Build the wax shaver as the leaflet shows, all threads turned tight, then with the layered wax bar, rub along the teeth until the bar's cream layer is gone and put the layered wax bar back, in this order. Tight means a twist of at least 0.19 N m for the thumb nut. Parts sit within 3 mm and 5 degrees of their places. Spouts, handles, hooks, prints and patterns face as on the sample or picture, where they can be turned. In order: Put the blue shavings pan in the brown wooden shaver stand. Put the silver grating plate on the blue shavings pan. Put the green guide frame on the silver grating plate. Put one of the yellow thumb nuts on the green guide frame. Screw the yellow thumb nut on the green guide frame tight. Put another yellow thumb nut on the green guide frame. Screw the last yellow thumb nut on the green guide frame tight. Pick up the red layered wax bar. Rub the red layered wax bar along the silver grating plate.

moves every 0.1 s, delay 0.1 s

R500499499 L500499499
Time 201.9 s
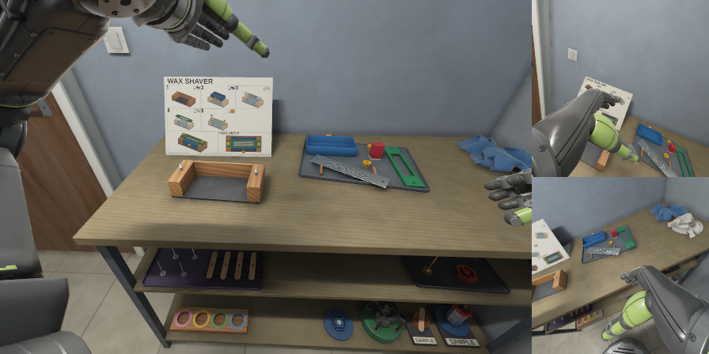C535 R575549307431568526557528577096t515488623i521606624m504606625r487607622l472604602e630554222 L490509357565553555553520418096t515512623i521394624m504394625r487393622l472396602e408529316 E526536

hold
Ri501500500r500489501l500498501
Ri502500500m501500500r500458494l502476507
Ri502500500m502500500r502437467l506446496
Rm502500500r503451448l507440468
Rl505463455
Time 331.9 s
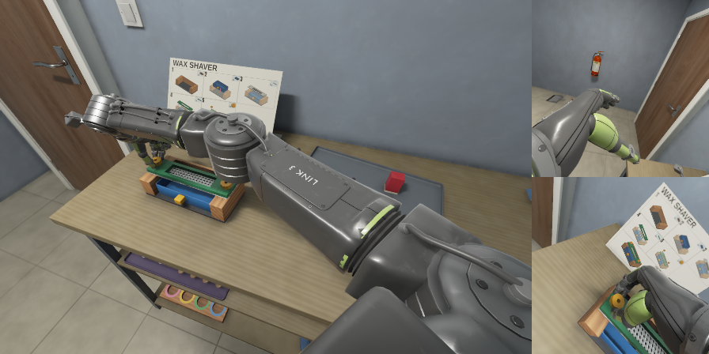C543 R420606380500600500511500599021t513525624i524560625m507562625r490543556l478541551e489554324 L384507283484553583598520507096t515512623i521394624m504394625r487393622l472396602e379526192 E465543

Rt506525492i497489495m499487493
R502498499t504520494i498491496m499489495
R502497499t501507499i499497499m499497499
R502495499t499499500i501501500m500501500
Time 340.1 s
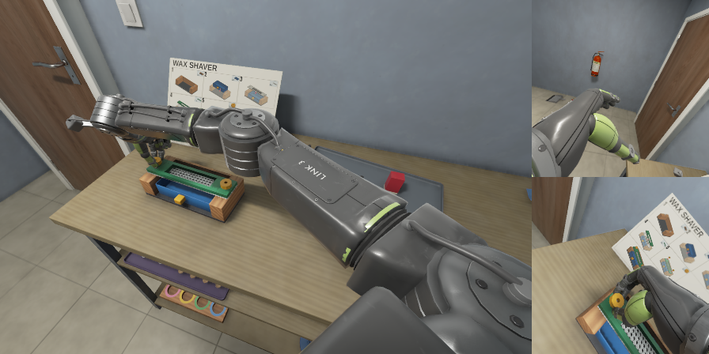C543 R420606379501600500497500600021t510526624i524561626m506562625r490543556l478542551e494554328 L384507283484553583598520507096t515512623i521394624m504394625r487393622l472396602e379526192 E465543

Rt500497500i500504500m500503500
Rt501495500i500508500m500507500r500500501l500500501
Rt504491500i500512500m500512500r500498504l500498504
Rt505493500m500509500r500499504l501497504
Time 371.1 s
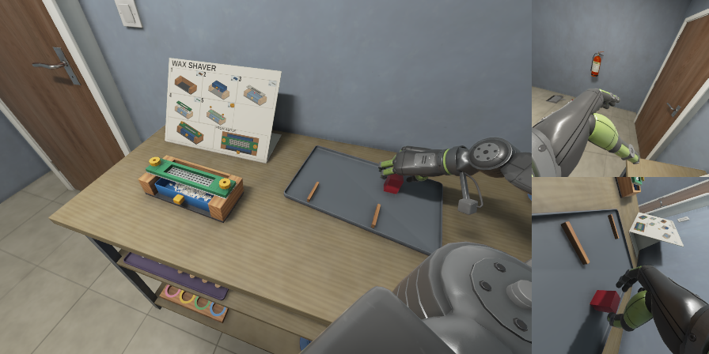C543 R591611370516584552406498533051t515514624i524579625m506580626r490541565l478539558e621557268 L383507284483553583598520507096t515512623i521394624m504394625r487393622l472396602e378526192 E465543

R492467485
R490467480
R488468478
R488469479
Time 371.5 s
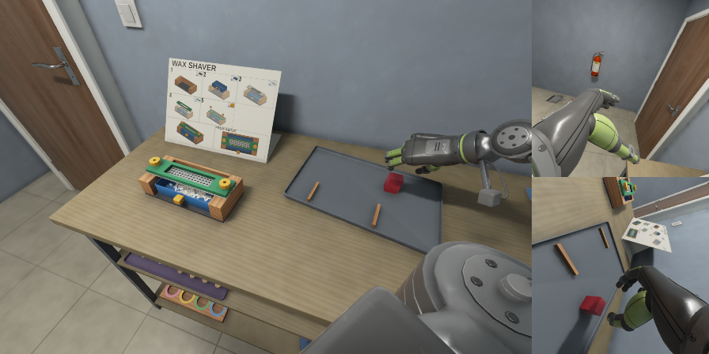C543 R588596362516584552406498533051t515514624i524579625m506580626r490540566l479539559e620550259 L383507284483553583598520507096t515512623i521394624m504394625r487393622l472396602e378526192 E465543

R490476484
R493484489
R496492495
R498497499
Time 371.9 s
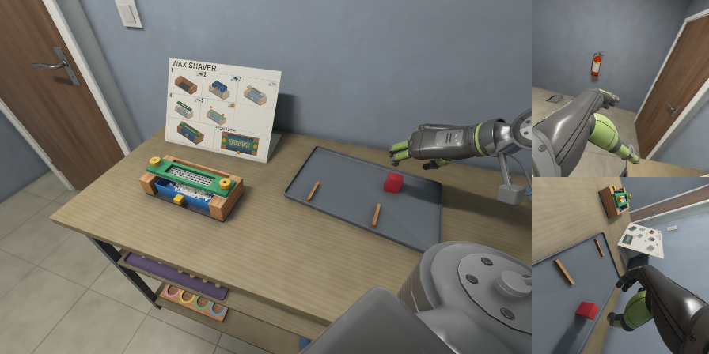C543 R585588357516584552406498533051t515514624i524579625m506580626r490540566l479539559e620548255 L383507284483553583598520507096t515512623i521394624m504394625r487393622l472396602e378526193 E465543

hold
hold
hold
hold
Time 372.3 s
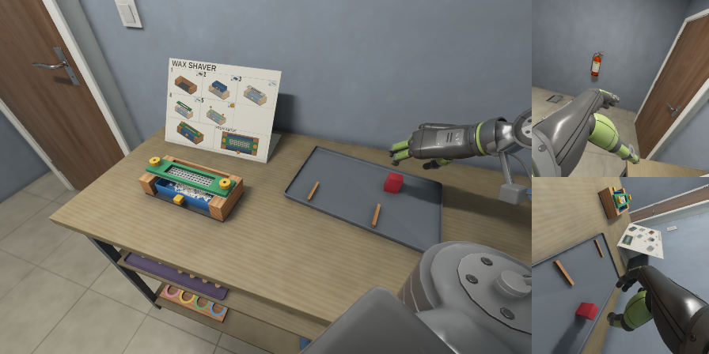C543 R585588356516584552406498533051t515514624i524579625m506580626r490540566l479539559e620548254 L383507284483553583598520507096t515512623i521394624m504394625r487393622l472396602e378526192 E465543

hold
hold
hold
hold
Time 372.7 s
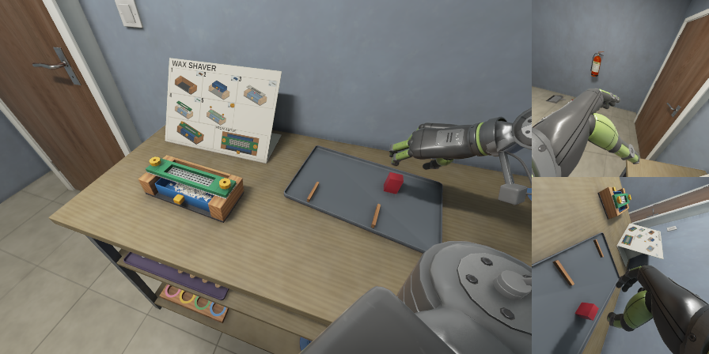C543 R585588357516584552406497533051t515514624i524579625m506580626r490540566l479539559e620548254 L383507284483553583598520507096t515512623i521394624m504394625r487393622l472396602e378526192 E465543

done
